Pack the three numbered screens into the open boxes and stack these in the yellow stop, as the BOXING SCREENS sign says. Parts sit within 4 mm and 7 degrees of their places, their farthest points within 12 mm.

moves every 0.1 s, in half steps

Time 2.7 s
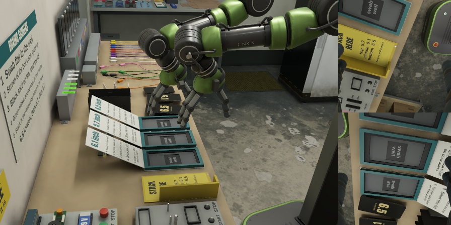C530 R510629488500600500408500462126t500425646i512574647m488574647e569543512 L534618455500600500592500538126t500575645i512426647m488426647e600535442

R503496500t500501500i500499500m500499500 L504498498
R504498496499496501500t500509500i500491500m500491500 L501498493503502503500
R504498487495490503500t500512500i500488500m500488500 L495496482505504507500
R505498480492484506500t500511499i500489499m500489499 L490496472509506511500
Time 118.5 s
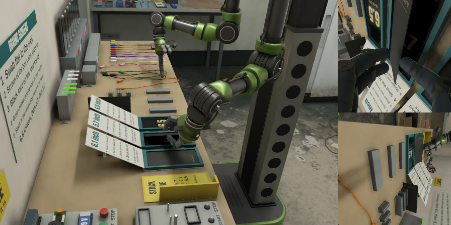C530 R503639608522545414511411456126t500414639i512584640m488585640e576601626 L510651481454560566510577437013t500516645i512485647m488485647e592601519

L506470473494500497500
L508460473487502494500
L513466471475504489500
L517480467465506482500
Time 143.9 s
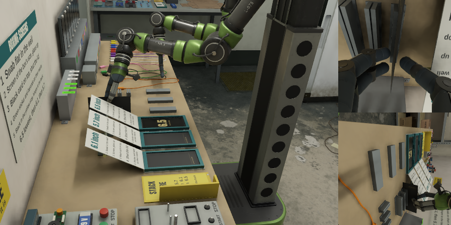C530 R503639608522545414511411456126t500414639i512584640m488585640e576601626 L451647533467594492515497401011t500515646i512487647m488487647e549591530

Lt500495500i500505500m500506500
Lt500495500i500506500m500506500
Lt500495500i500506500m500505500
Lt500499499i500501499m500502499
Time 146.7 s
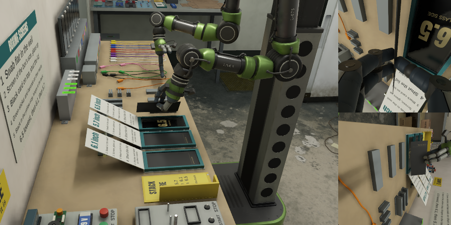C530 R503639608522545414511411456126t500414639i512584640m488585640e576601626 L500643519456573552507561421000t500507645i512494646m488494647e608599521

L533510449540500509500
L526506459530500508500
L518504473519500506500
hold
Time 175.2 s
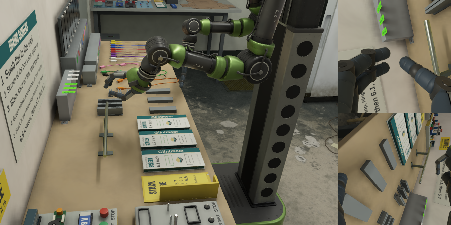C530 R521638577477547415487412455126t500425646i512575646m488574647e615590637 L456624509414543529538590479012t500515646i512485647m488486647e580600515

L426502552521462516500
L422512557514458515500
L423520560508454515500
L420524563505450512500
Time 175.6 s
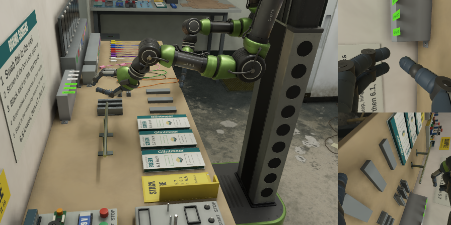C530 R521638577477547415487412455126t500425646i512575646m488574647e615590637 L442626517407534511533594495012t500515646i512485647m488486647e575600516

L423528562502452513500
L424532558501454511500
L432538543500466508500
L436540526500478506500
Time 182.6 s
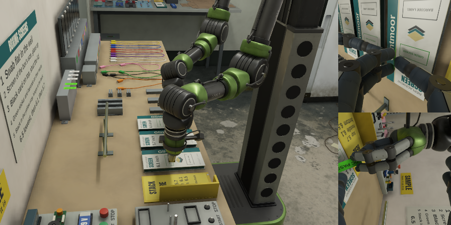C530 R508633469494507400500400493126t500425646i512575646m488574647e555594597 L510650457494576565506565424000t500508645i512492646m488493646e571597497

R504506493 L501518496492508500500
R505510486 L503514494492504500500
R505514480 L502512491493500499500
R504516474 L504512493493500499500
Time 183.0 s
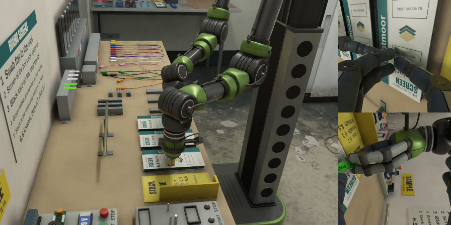C530 R508635467494507400500400493126t500425646i512575646m488574647e554593595 L510653455495579562504562421000t500508645i512492646m488493646e571597498

R504518474 L504514493
R505520480 L503514494494500500500
R504518487 L501514496
R504518493 L501510499t500499500m500501500
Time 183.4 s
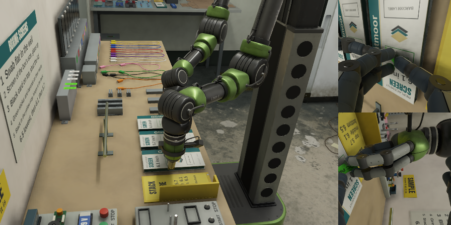C530 R509639463494507400500400493126t500425646i512575646m488574647e553591590 L510655454496580560504560420000t500508645i512492646m488493646e571597498

R504514496 L503506500
R503510497 L503502500
R501508499 Li500502499
Lm500502500
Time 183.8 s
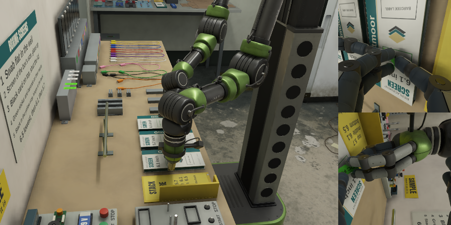C530 R509640463494507400500400493126t500426646i512575646m488574647e552590589 L510656454496580559504559420000t500508646i512492646m488493646e571597498

Rt500498499
R501502501499498499500
Rt500496498 Li500501500
R503500503 Lt500498499
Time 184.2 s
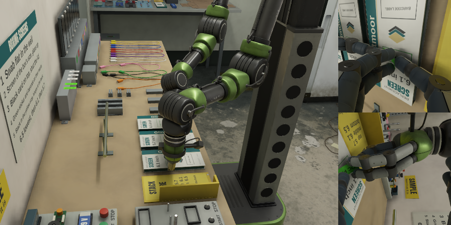C530 R509641463494507400500400493126t500428647i512575646m488574647e552590588 L510656454496580559504559420000t500508646i512493646m488494647e571597498

R503500503500500500500t500495498
Rt500495498
R503500503t500495498
Rt500494497
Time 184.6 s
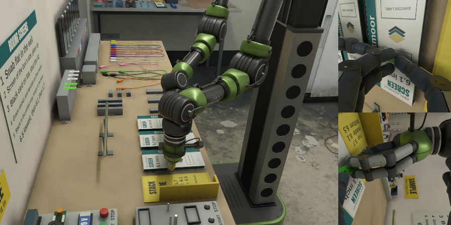C530 R509641462494507400500400493126t500427646i512575646m488574647e552590588 L510656454495580559504559420000t500508646i512493646m488494647e571597498

L500498503t500499500m500501500
Rt500494497 L500496506t500501500i500501500m500501500
Rt500493497 L500494508t500502500i500498500m500498500
Lt500503500i500497500m500497500
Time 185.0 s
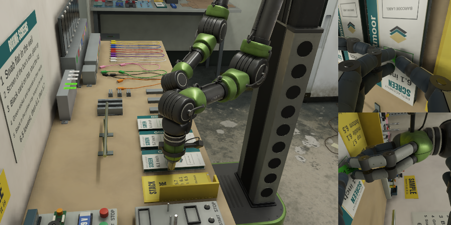C530 R509640462494506400500400494126t500426646i512575646m488574647e552590588 L510656454495580559504559420000t500509646i512492646m488493647e572597498

Lt500504500i500495500m500495500
Lt500505500m500494500
Rt500493497 Lm500496500
hold
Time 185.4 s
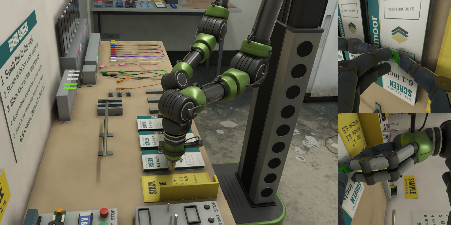C530 R509640462494506400500400494126t500426646i512575646m488574647e552590588 L510655455496580559504559420009t500514646i512488646m488488647e572597498

Lt500501499
Rt500493497 L500496503
L502492504
L500490506
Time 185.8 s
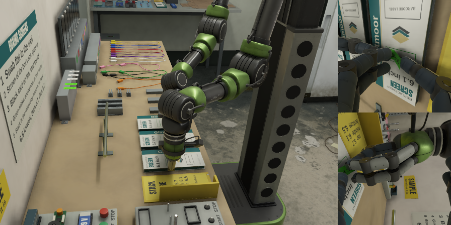C530 R509640462494506400500400494126t500426646i512575646m488574647e552590588 L510655455496580559504559420010t500515645i512488646m488487647e572597498

Rt500492497 L502490504
L500490503t500499500
Rt500492496 L501490499
Rt500490494 Lt500498500
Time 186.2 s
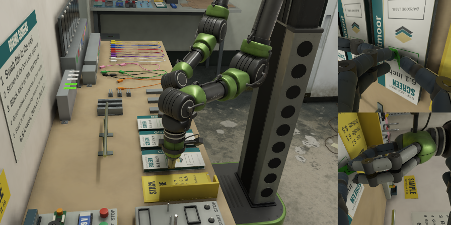C530 R509640462494506400500400494126t500426647i512575646m488574647e552590588 L510654455496580559504560420010t500515646i512488646m488487647e572597499

hold
Rt500491495 L501494499
hold
hold
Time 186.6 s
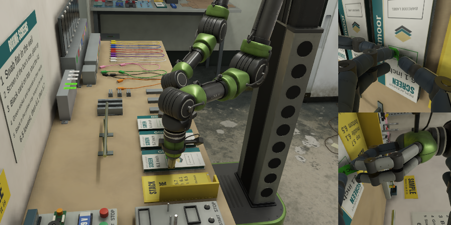C530 R509640462494506400500400494126t500425645i512575646m488574647e552590588 L510653455495580559504559420009t500514645i512488646m488487647e572597498

hold
hold
L501498501
hold
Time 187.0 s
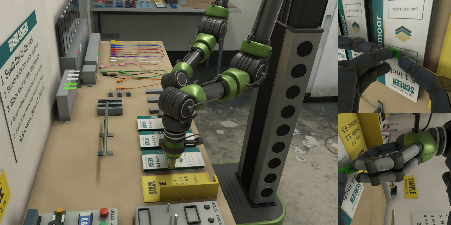C530 R509640462494506400500400494126t500425645i512575646m488574647e552590588 L510653455496580559504559420009t500514645i512488646m488487647e572597498

hold
hold
hold
L501496501
L503496500
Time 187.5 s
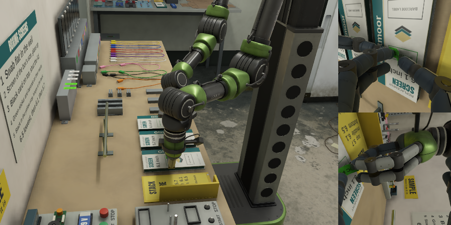C530 R509640462494506400500400494126t500425645i512575646m488574647e552590588 L510653455496580559504559420009t500514645i512488646m488487647e572597498

L503494497
L503494494
L502492486
L503492479
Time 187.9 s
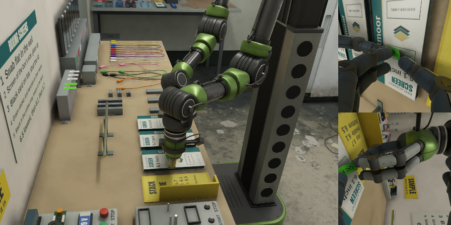C530 R509640462494506400500400494126t500425645i512575646m488574647e552590588 L510652453496580559504559420009t500514645i512488646m488487647e571597498

L504492474
L506494473
L505496480
hold
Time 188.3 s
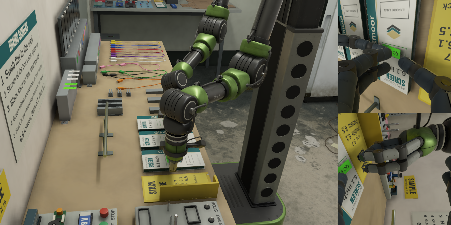C530 R509640462494506400500400494126t500425645i512575646m488574647e552590588 L511652449495580559504560420009t500514645i512488646m488487647e570596495

Rt500491496
hold
hold
R503502503 L499496501500498500500t500502500i500498500m500498500
R503498503 L496494499501494501500
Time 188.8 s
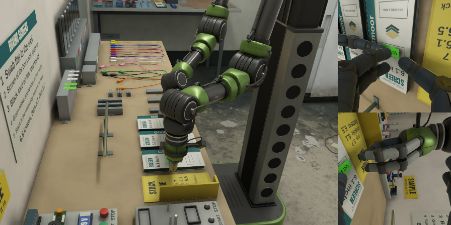C530 R509640462494506400500400494126t500425646i512575646m488574647e552590588 L511652449495580559504559420009t500514645i512487646m488487647e570596495

R503490500 L491490495506488503500
R504484498 L487488491510484504500
R504480493t500494497 L482484490513480504500
R506478484 L481484488516478503500
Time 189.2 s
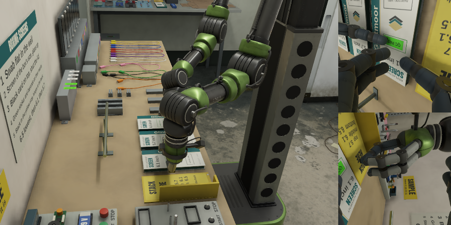C530 R509638461494507400500400493126t500418642i512575646m488574647e552590588 L508650447489577563510564424012t500515645i512486646m488486647e569595493

R506482473t500501500 L481482488516476503500
R507488466t500506503 L482482487516476503500
R505502470t500507503 L479482487514476505500
R505512483 L481484488514476505500
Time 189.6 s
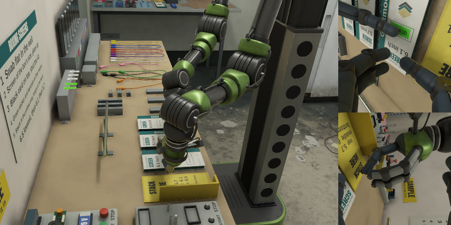C530 R510637457494507400500400493126t500422644i512575646m488574647e551588584 L505648445480572567518570430012t500515645i512486646m488486647e567593488

R502518491 L481482488516476506500
R503520500 L481482488517476505500
R503514500 L481482488517476505500
L480482490514476505500
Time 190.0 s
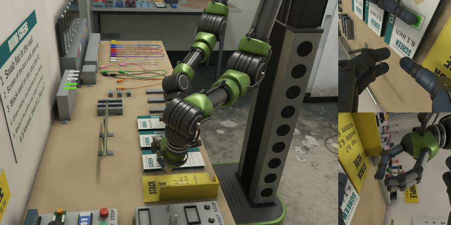C530 R510640455494507400500400493126t500425645i512575646m488574647e550586582 L501645443467564570525577441012t500515645i512486646m488486647e566592485

R501496501 L480484495514476505500
R500482506 L476484506514476505500
R499470516 L469482526514476505500
R499462534 L462480549512476505500
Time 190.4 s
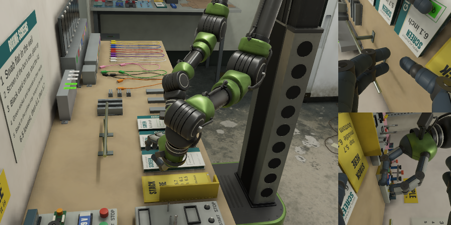C530 R510638456494507400500400493126t500425645i512575646m488574647e551587583 L497643443458558569529581450012t500515645i512486646m488486647e566591484

R497456567 L453480579509474505500
R497458602503502500500 L446480605507472507500
R503470629507504498500 L442478622506472508500
R511484641510506498500 L439478634506470508500
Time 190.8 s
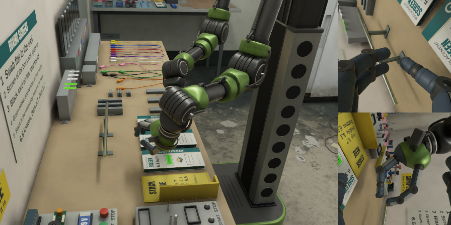C530 R509632471493510401499400490126t500425645i512575646m488574647e556594596 L487639459445553564534585459012t500515645i512486646m488486647e569595494

R518496645513506498500 L437478637506470508500
R521502648513508498500 L437480639506470508500
R521504648514508496500 L437480637508472509500
R521506648515508498500 L437480637508472509500
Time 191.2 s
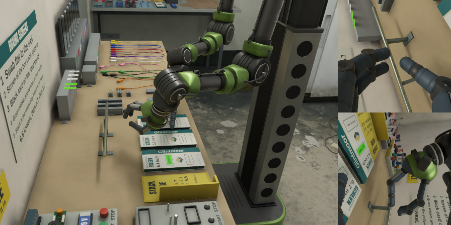C530 R511632492490516402497401484126t500425645i512575646m488574647e565600615 L477637478434550556536587466012t500515645i512486646m488486647e575599506

R521506648515508498500 L435478638508472509500
R521506648515508498500 L437478639506470508500
R524506647514508496500 L437478639506470508500
R524506647514508496500 L437480639506470508500
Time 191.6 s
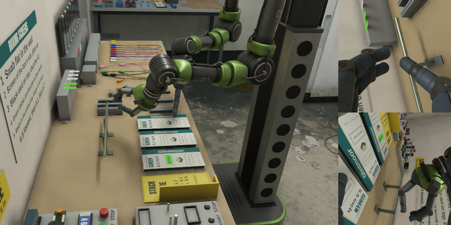C530 R514634518485526405495404474126t500425645i512575646m488574647e576601631 L465633502423545545537589476013t500515645i512486646m488486647e580600513

R522506646514508496500 L435480638506472508500
R522506646515508498500 L434480637506470508500
R522506646515508498500 L432484633506468508500
R522508646515508498500 L429486630506466508500
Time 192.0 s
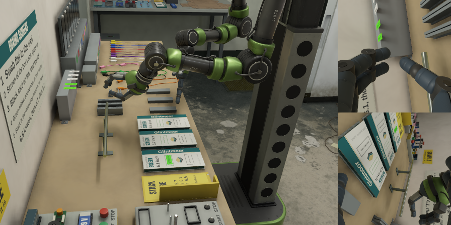C530 R517635542482534408492406466126t500425645i512575646m488574647e590598642 L453630523414540532537592485013t500515645i512486646m488486647e580600516

R522508646515508498500 L426492624505462510500
R521508645515508498500 L420494619503458511500
R521506642515508498500 L416498615503454511500
R519506632515508498500 L411500611502450513500
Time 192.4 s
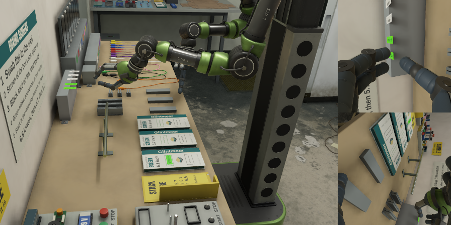C530 R519636565478542412489409459126t500425645i512575646m488574647e606593643 L439630541407535512534594494013t500515645i512486646m488486647e572599520

R517506607513506498500 L412504607502450513500
R513506576 L415508598502454513500
R508504545 L423518574502464510500
L432528546503476505500
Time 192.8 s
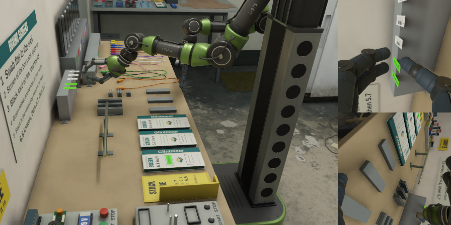C530 R521637578477546414488411455126t500425645i512575646m488574647e615590637 L425632555405529489528596503013t500515645i512486646m488486647e556594530

L442534520
L451530504
L460522497500498500500
L470512495
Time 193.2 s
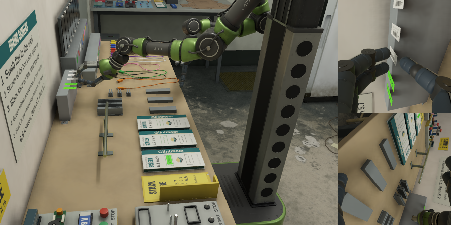C530 R521638578477546415488411455126t500425645i512575646m488574647e616590636 L417637556405528486528596504013t500515645i512486646m488486647e545588534

R501498499
L494502497
hold
hold
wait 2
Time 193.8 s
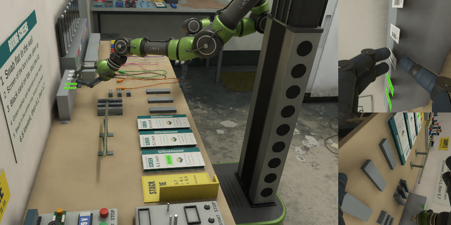C530 R521637578477546415488411455126t500425645i512575646m488574647e616590636 L415637556405528486528596504013t500515645i512486646m488486647e543586535

hold
R503500497 L501498499
R501500496 L501498496
hold
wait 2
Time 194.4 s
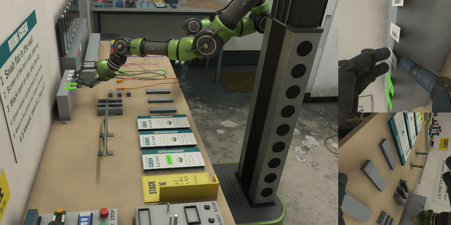C530 R521638578477546415488411455126t500425645i512575646m488574647e616590636 L415637555405528486528596504013t500515645i512486646m488486647e543586534

hold
Lt500495500i500505500m500506500
hold
Lt500495500i500505500m500506499
Lt500495500i500505500m500506499
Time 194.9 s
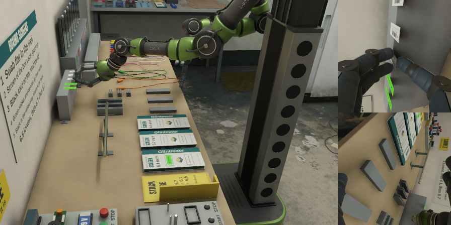C530 R521638578477546415488411455126t500425645i512575646m488574647e616590636 L415637555405528486528596504002t500510645i512491647m488491647e543586534

Lt500495500i500505500m500505500
Lt500499500i500501500m500501500
Lt500499499m500501499
Li500500499
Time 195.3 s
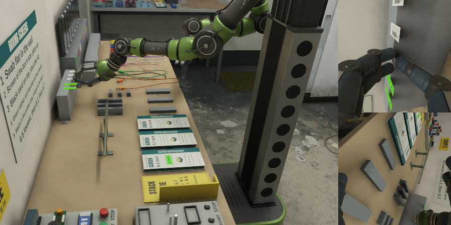C530 R521638578477546415488411455126t500425645i512575646m488574647e616590636 L415637555405528486528596504000t500509646i512492647m488493647e543586534

Lt500497499i500502499m500502499
hold
L506494500
L507486501
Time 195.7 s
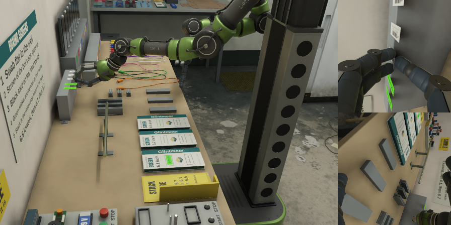C530 R521638578477546415488411455126t500425645i512575646m488574647e616590636 L415637555405528486528596504000t500508645i512493646m488493647e543586534

L517480493500504500500
L533474481500510497500
L559474461501520496500
L585474441500532494500
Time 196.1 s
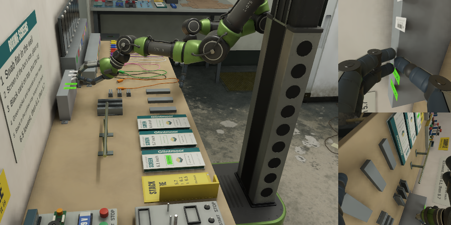C530 R521638578477546414488411455126t500425645i512575646m488574647e616590636 L419634553405529490529596503000t500508645i512493646m488493647e548590532

R503500494 L603478423500542492500
R503498484 L616480416500548492500
R502498462497498500500 L620482411498550490500
R502496432493496502500 L620486411497548492500
